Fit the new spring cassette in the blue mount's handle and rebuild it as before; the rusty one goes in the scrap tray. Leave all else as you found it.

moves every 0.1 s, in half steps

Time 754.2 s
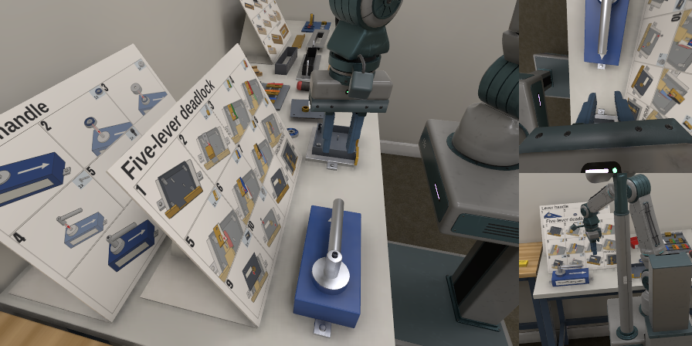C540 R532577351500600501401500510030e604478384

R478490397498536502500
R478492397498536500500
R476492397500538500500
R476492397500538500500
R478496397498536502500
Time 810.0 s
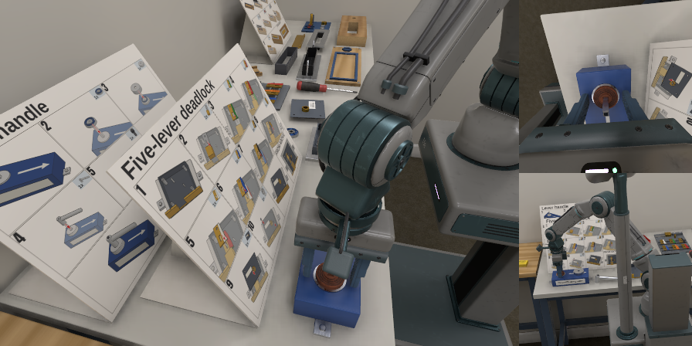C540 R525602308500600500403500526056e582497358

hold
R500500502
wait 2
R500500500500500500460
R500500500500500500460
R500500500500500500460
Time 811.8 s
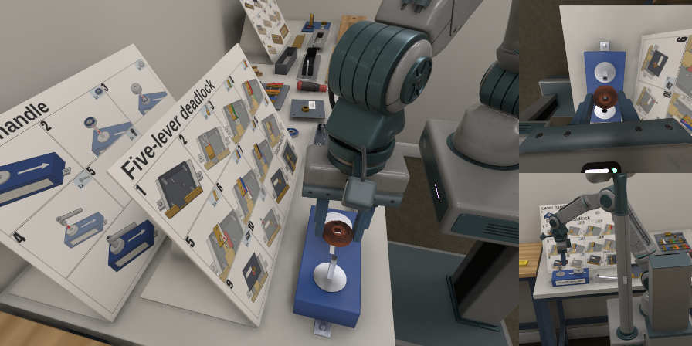C540 R527586318500600500401500516040e590488367

R528498603500470500500
R528500605502470500500
R528498605502470500500
R528500603502470500500
R528500603500470498500
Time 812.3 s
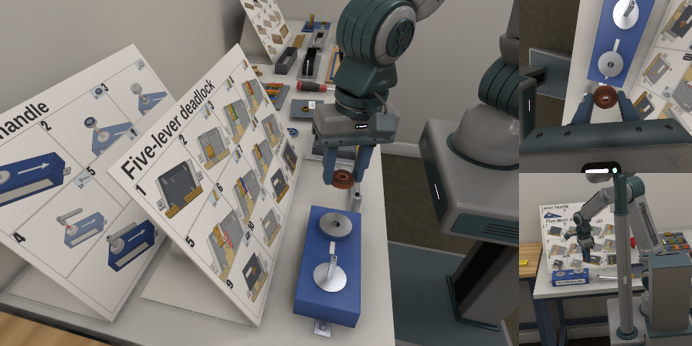C540 R534586346499600500401499487040e600479382

R528500605500470498500
R528500605502470500500
R528500603502470500500
R528500603502470498500
R526500605500470498500
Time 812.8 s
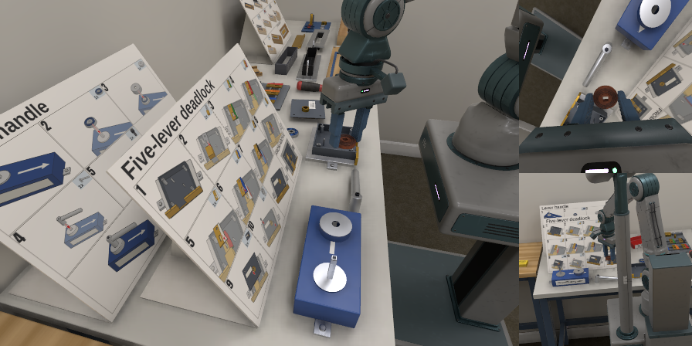C540 R542586374500600500408500460040e611475391

R522500605500470500500
R516500605502470500500
R506502606502470498500
R494504606502470498500
R480506605500470500500
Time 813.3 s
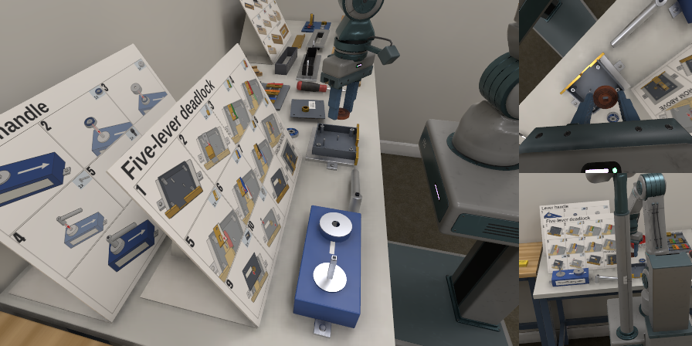C540 R544586403500600500423500436040e614474397

R466508601500470500500
R452510592502470500500
R436512583502470500500
R423512573502470500500
R413514562500470500500
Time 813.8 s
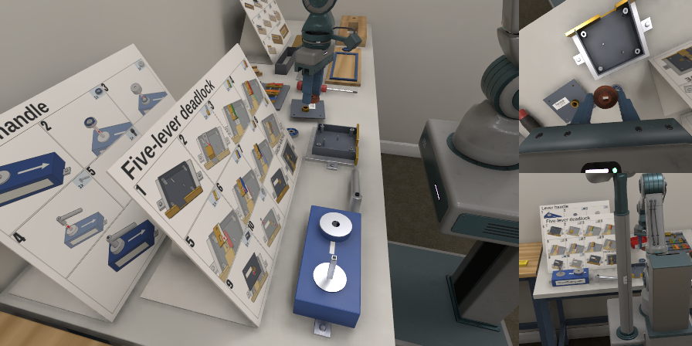C540 R530589427501600500444500417040e598480405

R406516550500470502500
R402516540500470502500
R399514532502470502500
R395514524502470500500
R393514520500470500500
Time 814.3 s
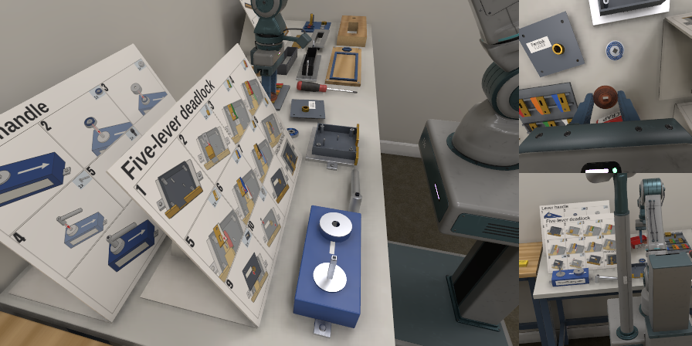C540 R503593438501600500470500405040e577493414

R395516520500472502500
R397518522500472502500
R397522520500476502500
R413530514500484502500
R446536508
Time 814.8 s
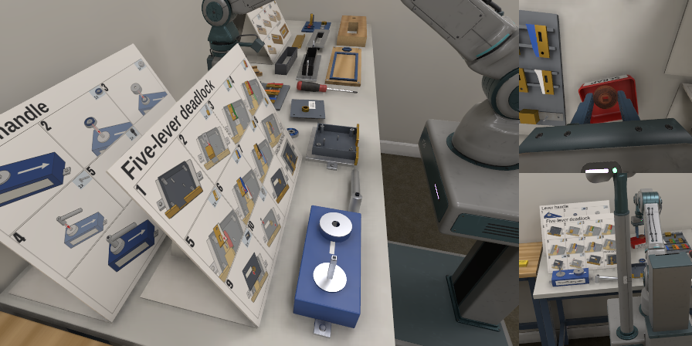C540 R476599443501600500493500400040e558516421

R474530505
hold
R498502500
hold
hold
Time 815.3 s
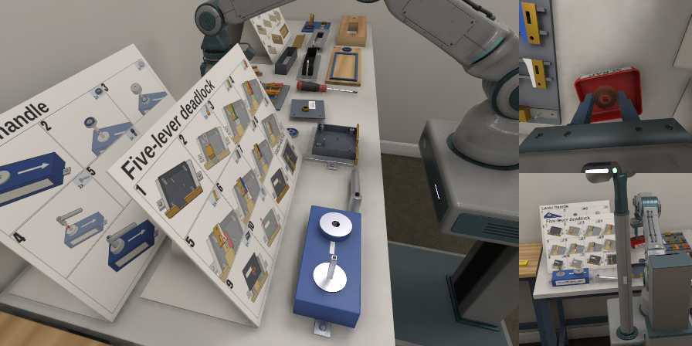C540 R473603444500600500493500400040e555521421

R498518500
R496534498
R494540498
R496534498
R498526498
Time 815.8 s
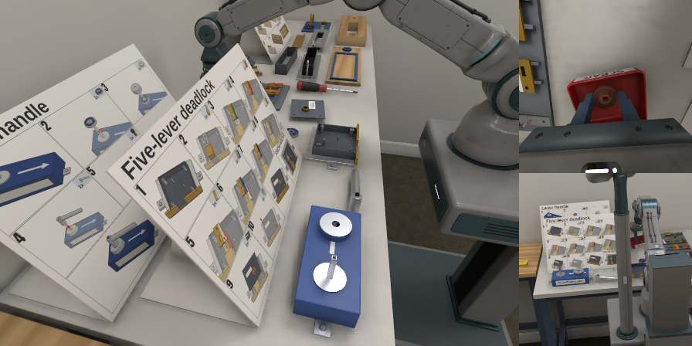C540 R472611443500600500493500400040e553524421

R498518500
R500508500
hold
hold
R500502500500498500510
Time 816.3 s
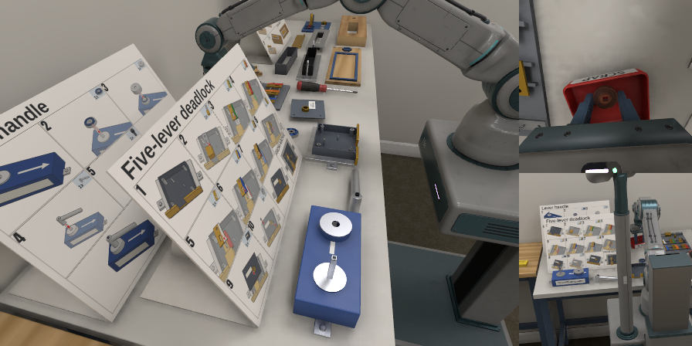C540 R472613443500600500493500400040e552525422

R500502500500498500507
hold
hold
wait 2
R500486500
R500472500
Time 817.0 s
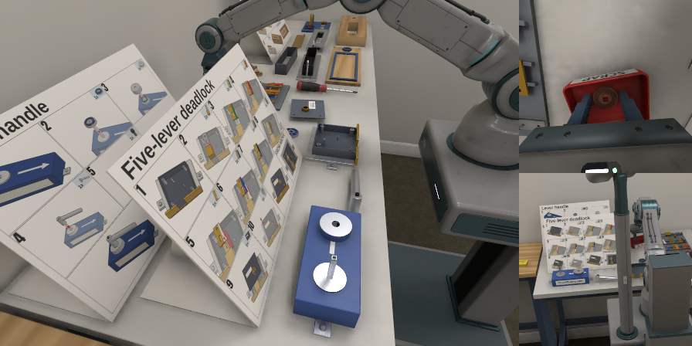C540 R472613443500600500494500400047e552525422

R500462500
R506456500500498500508
R530452497500488500500
R558452492500476500500
R585470488500468500500
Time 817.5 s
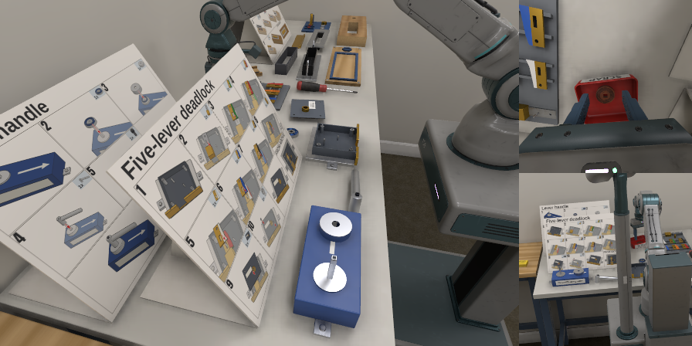C540 R478601442500600500503500400055e559514421

R597490480500466498500
R601498474500466498500
R599498468500466500500
R598500460500466500500
R596502456500468498500
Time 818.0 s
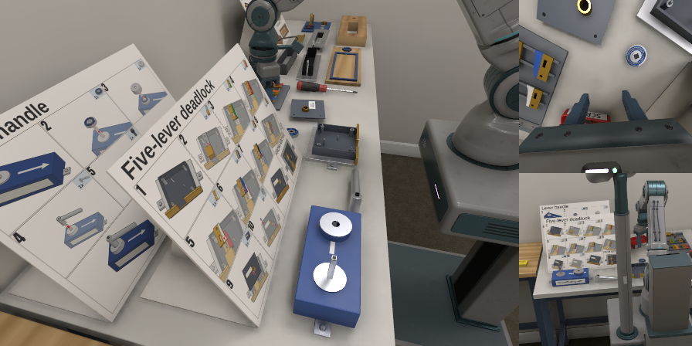C540 R504600435499600500535500406055e578494418

R590508452500468498500
R580518453500468498500
R551532466498474498500
R523538483498482498500
R506528496
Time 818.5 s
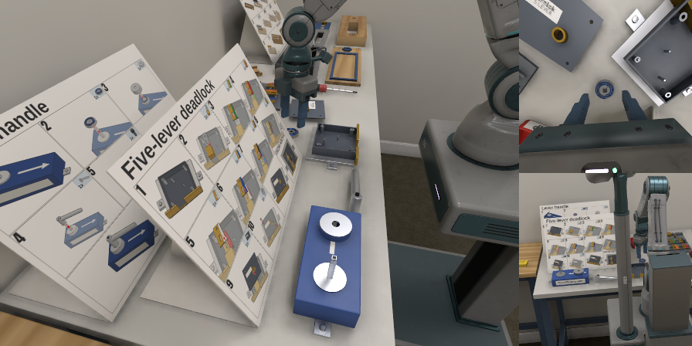C540 R521606425500600500557500418055e586488416

R502510500500498500500
hold
hold
hold
hold
R498510500
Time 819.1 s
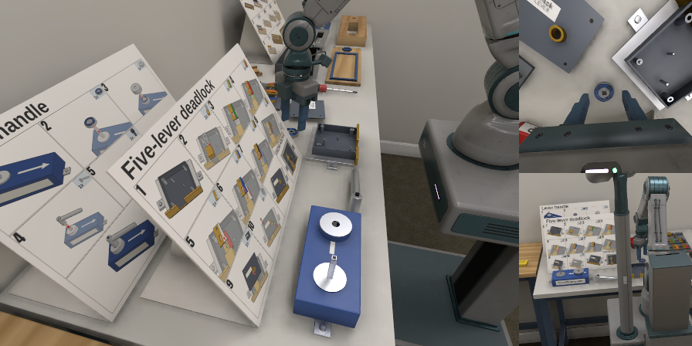C540 R522607425500600500558500418055e586488416

R496520500
R496526502
R496524502500502500500
R498520500
R498516500
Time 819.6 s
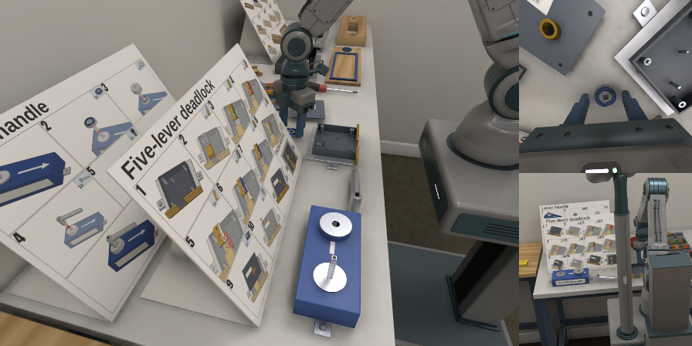C540 R521613426500600500557500418055e582491417

R500508500
hold
hold
R500500500500500500460
R500500500500500500460
R500500500500500500460
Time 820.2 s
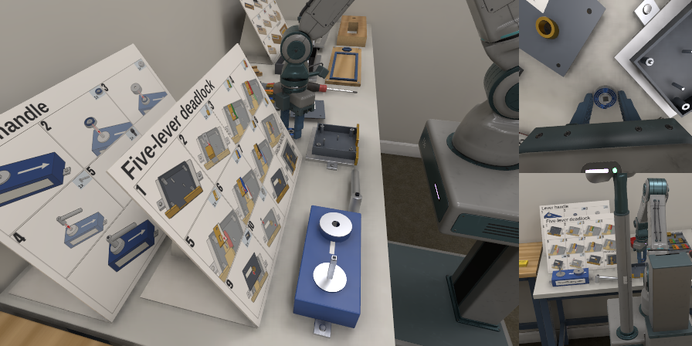C540 R521614426500600500557500418041e581491417

R500500500500500500490
R500488500500500500490
R500466500500500500490
R506440498500510500500
R516422495500528500500
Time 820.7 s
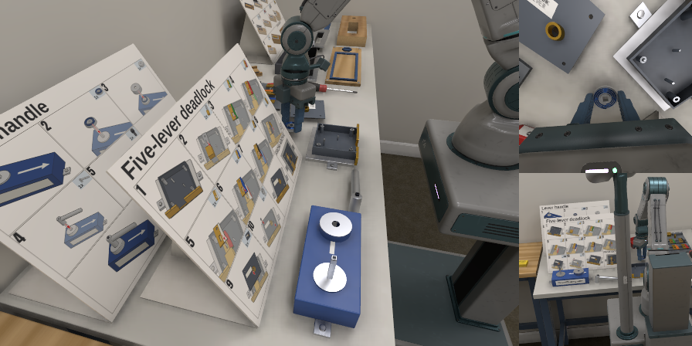C540 R521607425500600500555500416040e585488416

R535422481500542500500
R556434464500550500500
R568450449500552498500
R573464437500552498500
R565472427500552500500
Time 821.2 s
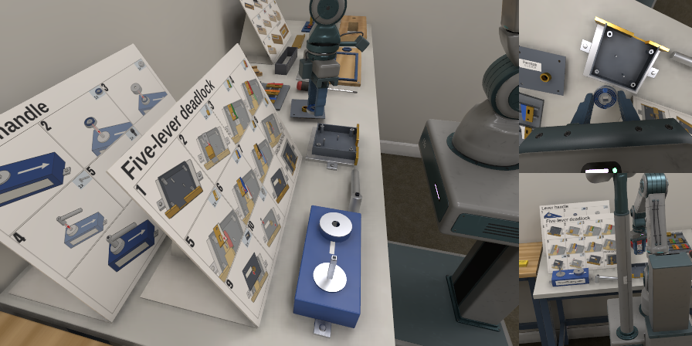C540 R535591415500600500513500401040e604478404

R554476416498552500500
R536480407498552498500
R518486401500552498500
R502492398500552500500
R490496397498554500500
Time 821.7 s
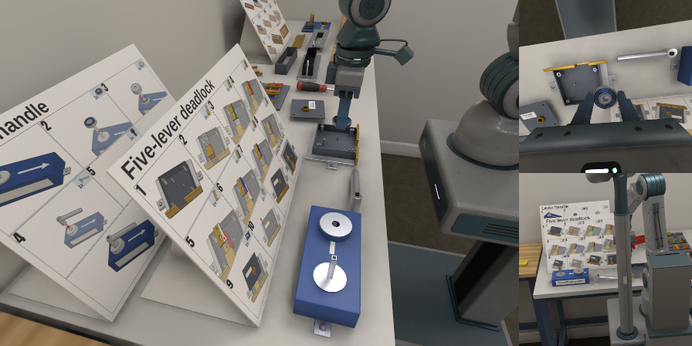C540 R544586389500600501464501407040e614474396

R480498399498554500500
R474500399498552500500
R474500399500552502500
R474500399500552502500
R474500397498552502500
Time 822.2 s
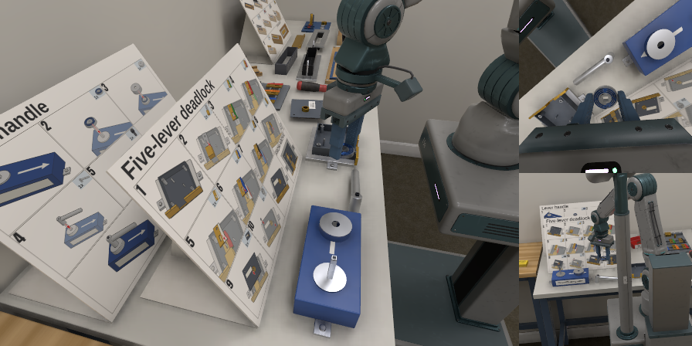C540 R538586362500600501424501435040e605477389

R474500399498554502500
R474498399498554500500
R474498399498552500500
R474500399500552500500
R474500399500552502500
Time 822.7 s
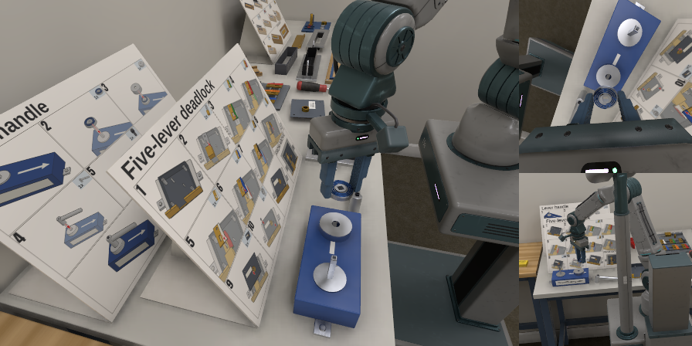C540 R531586334501600500402501479040e594483377

R474500399498552502500
R476500401498552502500
R479506417500546500500e470534451
R484514441500536500500e476530463
R491514468498522500500e487520477
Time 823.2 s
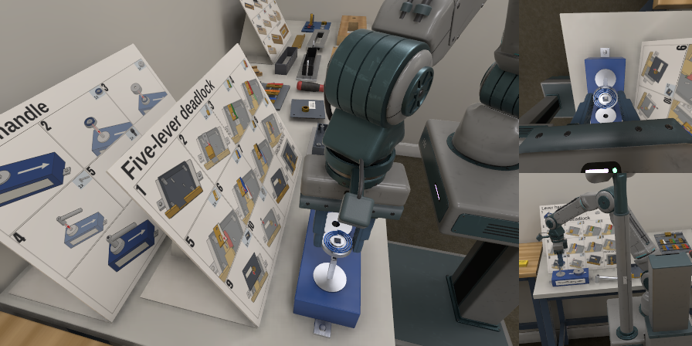C540 R525588310501600501403500522040e585492363

R499508486e496508492
R500500498500502502500
hold
hold
R500502500
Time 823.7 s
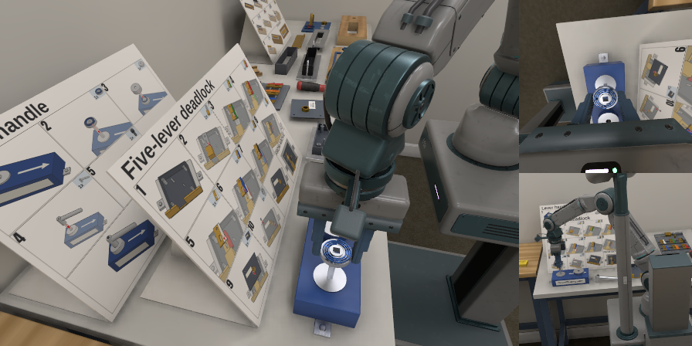C540 R525589309500600500404500526040e585493362

R500506502
R500510502
R500512502
R500510500
R500510500
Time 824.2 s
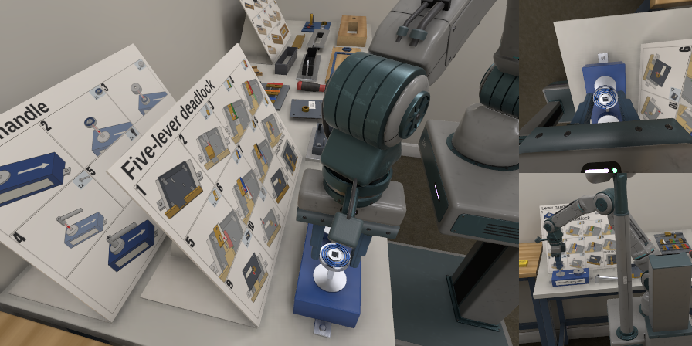C540 R525591309500600500404500526040e584494362

R500510500
R500512500
R500512500
R500510500
R500510502
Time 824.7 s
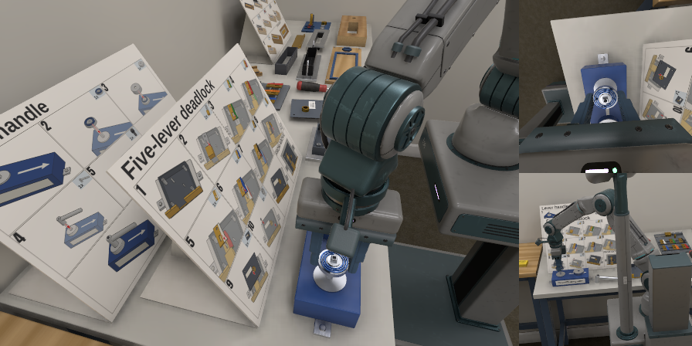C540 R525595309500600500404500526040e583495361

R502510502
R502510500
R500510500
R500510500
R500510500
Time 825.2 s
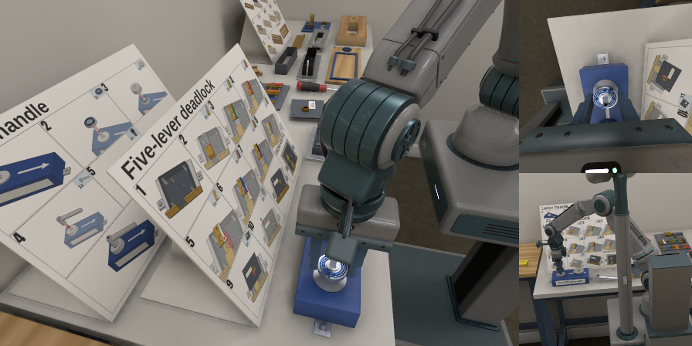C540 R525598309500600500404500526040e583496360

R500510500
R500510500
R500510502
R500510502
R500510500
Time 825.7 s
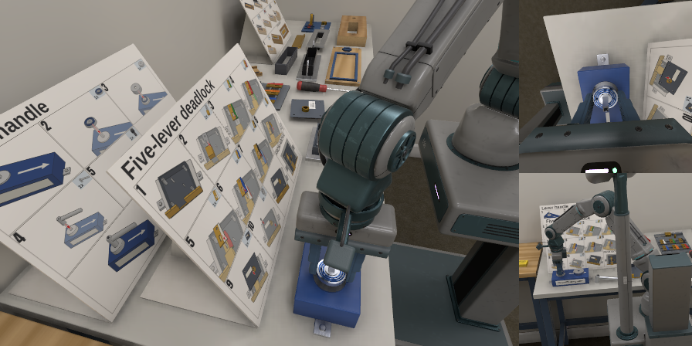C540 R525601309500600500404500526040e582497359

R500512500
R500510500
R500510500
R502508500
R500500500
hold
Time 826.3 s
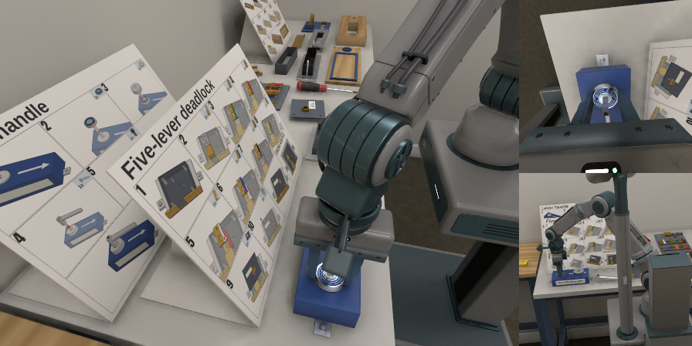C540 R525602309500600500404500526040e581497359

hold
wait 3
R502500502500500500527
hold
hold
hold
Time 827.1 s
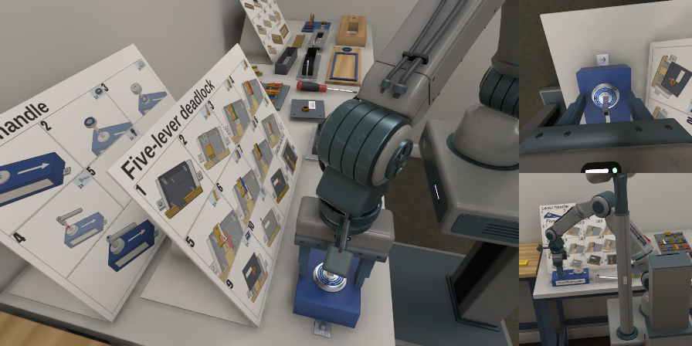C540 R525603309500600500404500526067e581497359

hold
hold
R502480506
R505464518
R514468547
R519486569
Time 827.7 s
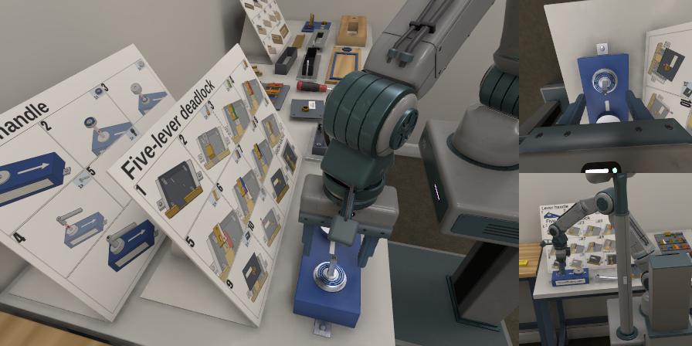C540 R527597316500600500404500526067e584493363

R521496579
R521500575
R518500559
R512500541
R505500520
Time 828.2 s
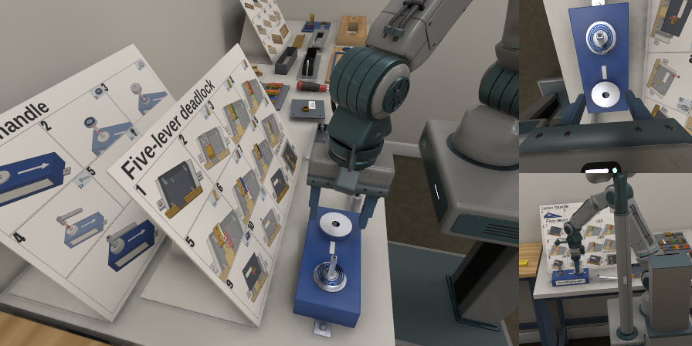C540 R531597331500600500404500526067e590487372

R502500506
R500500500
hold
R500502500
R500514500
R500526500
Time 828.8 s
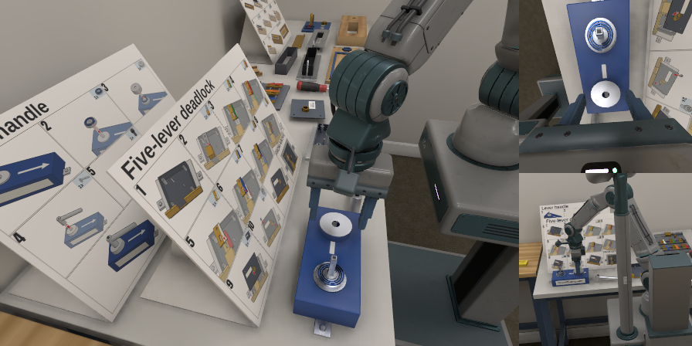C540 R531599332500600500404500526067e590487372

R500528500
R500520500
R500508500
hold
hold
R500500500500500500460
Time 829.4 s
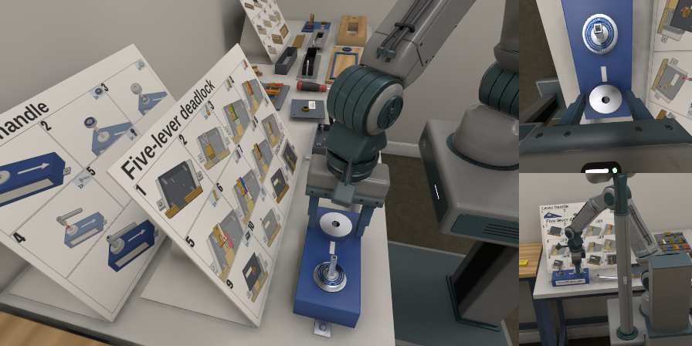C540 R531602331500600500404500526067e588488370

R500500500500500500460
R500500500500500500460
R500500500500500500490
R500488500500500500490
R500466500500500500490
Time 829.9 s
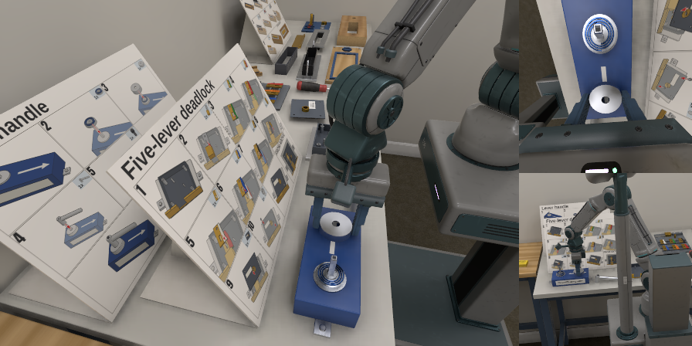C540 R531602331500600500404500526053e588488371

R500444496
R497432488
R491438468
R482456441
R477476425
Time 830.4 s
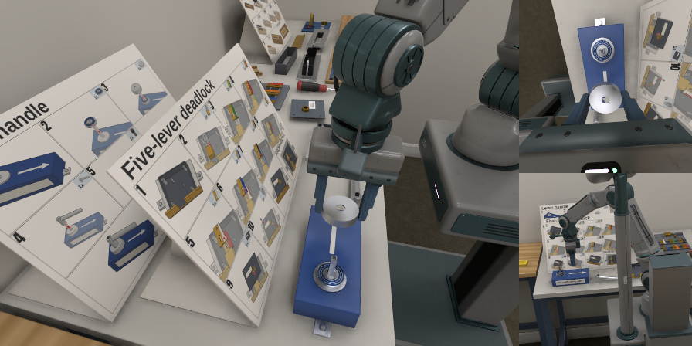C540 R529587324500600500404500526053e592486370

R477492419
R483504431
R488514453
R493514476
R496506492
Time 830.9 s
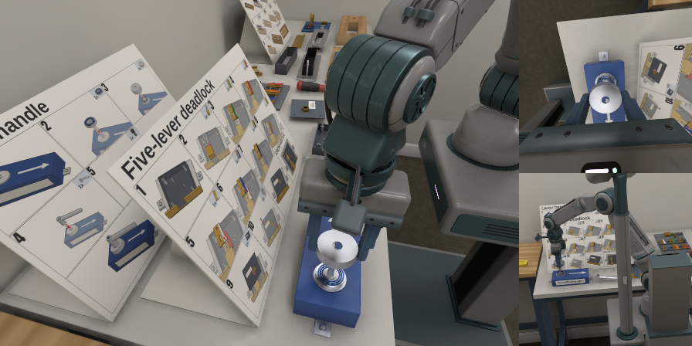C540 R525588309500600501404500526053e586493362

R500502498
hold
hold
hold
R500504502
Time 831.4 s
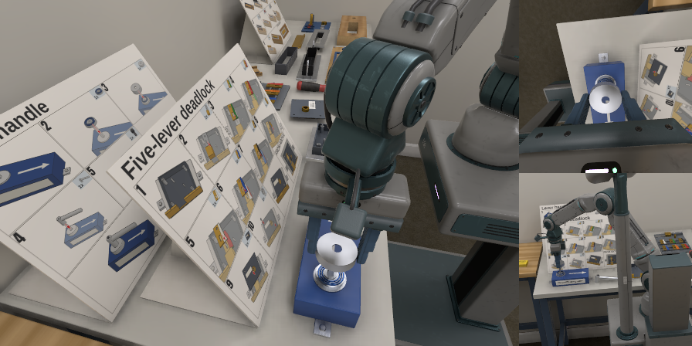C540 R525588309500600500404500526053e586493361

R500510502
R500512500
R500510500
R500510500
R500510500
